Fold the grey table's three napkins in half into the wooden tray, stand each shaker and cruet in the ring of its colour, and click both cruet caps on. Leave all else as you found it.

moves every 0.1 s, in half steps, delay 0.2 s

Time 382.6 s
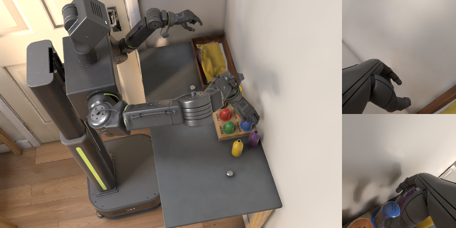C559 R564802424524597505562489422053t512507604i520572605m505572605r492534555l482532549e508722384 L514779530561579512423562485017t512481605i513439606m505464562r492466555l482467550e416812524

R467464431492484501500
R466478427494482502500
R466490425498482502500
R466498425502482500500
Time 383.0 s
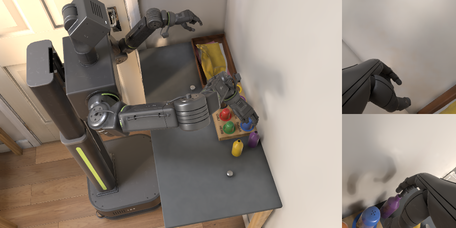C559 R560793417523597503567486427053t512507604i520572605m505572605r492534555l482532549e504714375 L513779530561579511423562485017t512481605i513439606m505464562r492466555l482467550e416812524

R468504427504484500500
R471512436506486498500
R474518444504490500500e472526422
R481524458e484536445
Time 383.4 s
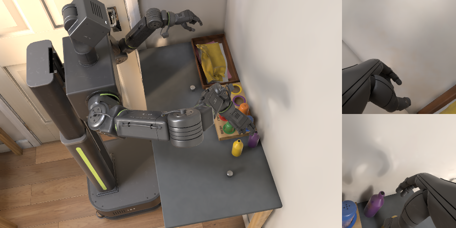C559 R555792405523597505574486434053t512507604i520572605m505572605r492534555l482532549e499712361 L514779530561579511423562486017t512481605i513439606m505464562r492466555l482467550e416812524

R488530473502496500500e493540461
R493524485500498500500e500530480
hold
hold
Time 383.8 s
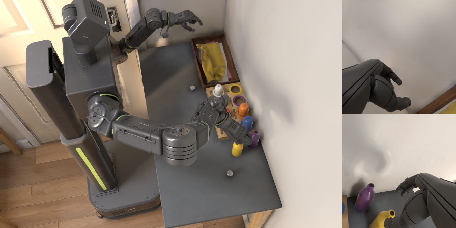C559 R552796397522597508577488438053t512507604i520572605m505572605r492534555l482532549e495717350 L513779529561579512423562486017t512481605i513439606m505464562r492466555l482467550e416812524

R498500500
hold
hold
R498508502
R498516502500500498500
